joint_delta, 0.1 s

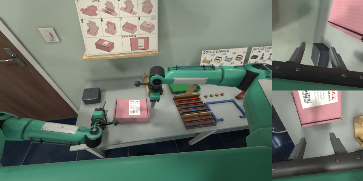R joints 81 38 -96 116 78 -83 -9, 486 -126 904, 0 0 -100, 100 -4 0, 60. L joints 57 47 -111 132 -28 -89 15, 480 167 873, 94 -4 -35, -35 0 -94, 60. Torso joints 653. Base. Head -4 50. Camera 132 -5 1440, 64 -4 -77, -7 -100 0

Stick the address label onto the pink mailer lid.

done
